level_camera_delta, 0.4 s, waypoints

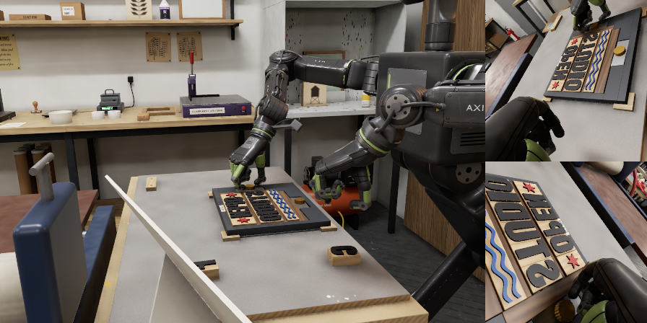R 13 354 1045, 0 100 1, -74 1 -67, 20, tips 16 22 106, 17 72 108, 6 43 73, -10 40 64, -22 40 57. L 172 280 710, 0 100 0, 82 0 -57, 21, tips 16 -22 107, 17 -71 108, 6 -44 74, -10 -40 66, -21 -39 59. Base. Camera 386, 0 26 97, 100 2 0

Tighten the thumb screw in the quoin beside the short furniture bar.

R499498498499450500501t500500500i500500500m500500500r500500501l500500501 L500500499500500500501t500500500m500500499r500500499l500500500 B500500500
